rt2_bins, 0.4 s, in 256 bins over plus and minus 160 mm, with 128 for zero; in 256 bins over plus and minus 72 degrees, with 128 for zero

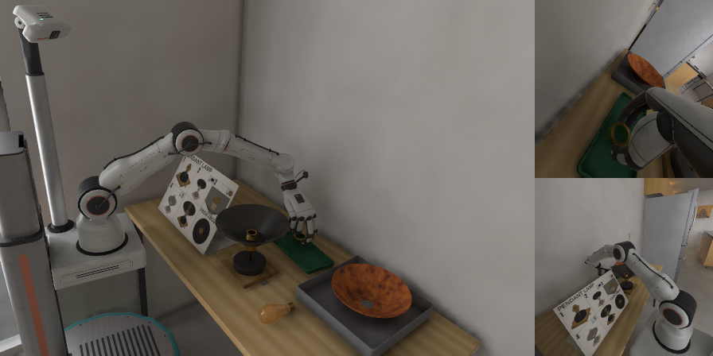R 777 -208 52, 0 0 -100, 7 -100 0, 49, tips 22 31 176, 34 101 178, 9 101 178, -14 58 86, -30 58 77. Camera -58 -1252 905, 48 77 -42, 86 -50 8

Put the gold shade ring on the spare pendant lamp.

0 122 126 185 128 128 142 191 128 128 128 128 128 128 128 128 128 127 129 125 128 129 126
